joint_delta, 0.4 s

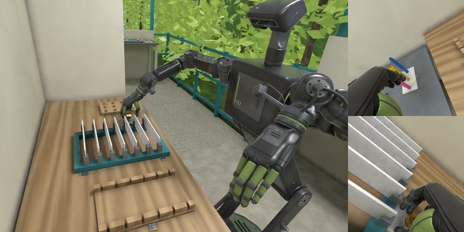R joints 70 87 -88 107 65 -40 31, 450 -437 903, 0 0 -100, 100 0 0, 30, tips 16 25 124, 24 71 126, 6 71 125, -10 41 66, -22 39 60. L joints 106 89 -78 139 78 -92 61, 349 338 1106, 0 0 -100, -97 -25 0, 96, tips 15 12 123, 21 -106 124, 4 -106 125, -13 -107 122, -28 -104 102. Torso joints 435. Base. Camera 667 615 1434, -36 -83 -43, -93 37 7

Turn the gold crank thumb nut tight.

R493515504466554522431501t499498501i500499500m500498500l500500500 L501500501501501499500500 B500500500
